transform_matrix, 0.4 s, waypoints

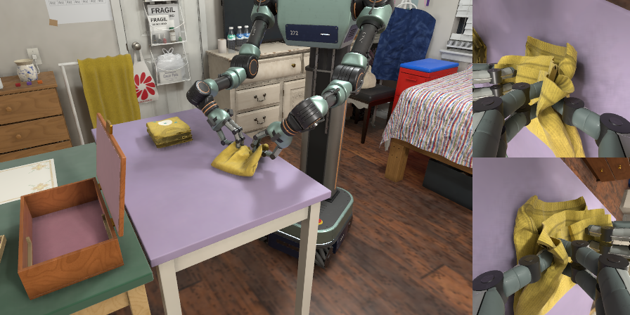R 607 -42 50, 0 70 -71, 0 71 70, 0, tips 0 -7 141, 12 10 145, -12 9 145. L 607 49 50, 0 -70 -71, 0 71 -70, 1, tips 0 7 142, 12 -11 145, -12 -10 145. Base. Camera 1488 595 563, -72 -52 -46, -58 82 -3
right matrix: -1.000 -0.002 -0.002 0.607 -0.003 0.711 0.703 -0.042 0.000 0.703 -0.711 0.050; gripper: 0.000; thumb: 0.000 -0.007 0.141; index: 0.012 0.010 0.145; middle: -0.012 0.009 0.145
left matrix: -1.000 -0.001 0.004 0.607 -0.004 0.711 -0.703 0.049 -0.002 -0.703 -0.711 0.050; gripper: 0.001; thumb: 0.000 0.007 0.142; index: 0.012 -0.011 0.145; middle: -0.012 -0.010 0.145
base: 0.000 0.000 0.000

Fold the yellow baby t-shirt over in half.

right matrix: -1.000 -0.001 -0.002 0.607 -0.002 0.710 0.704 -0.042 0.000 0.704 -0.710 0.052; thumb: 0.000 0.010 0.132; index: 0.012 -0.008 0.137; middle: -0.012 -0.007 0.137
left matrix: -1.000 -0.001 0.004 0.608 -0.004 0.711 -0.704 0.049 -0.002 -0.704 -0.711 0.051; gripper: 0.000; thumb: 0.000 -0.010 0.132; index: 0.012 0.007 0.137; middle: -0.012 0.007 0.137
